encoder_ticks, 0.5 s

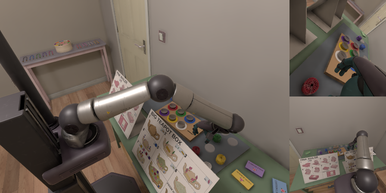R joints 25 73 -10 49 41 84 -136, 595 -196 105, 0 0 -100, -4 100 0, 55, tips 15 12 124, 24 82 125, 6 82 125, -10 40 66, -21 39 60. Torso joints 779. Base. Camera 113 -509 816, 36 70 -62, 86 -50 -7
2333,2882,1932,2602,2514,3000,496,55,15,12,124,24,82,125,6,82,125,-10,40,66,-21,39,60,779,0,0,2048

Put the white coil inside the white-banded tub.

2444,2977,1915,2453,2423,3126,354,55,15,12,124,24,83,125,6,83,125,-10,40,66,-21,39,60,779,0,0,2048
